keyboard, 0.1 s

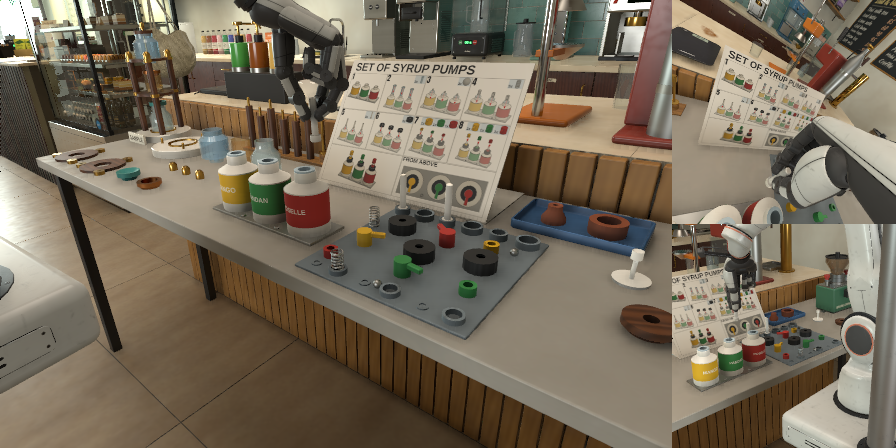R -48 133 789, 2 100 1, 96 -2 28, 1, tips 21 54 176, 34 75 178, 9 77 178, -14 61 80, -31 59 72. Base. Camera 338, -2 41 91, 100 4 0

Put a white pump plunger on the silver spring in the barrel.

> a23 r1 w10 x1
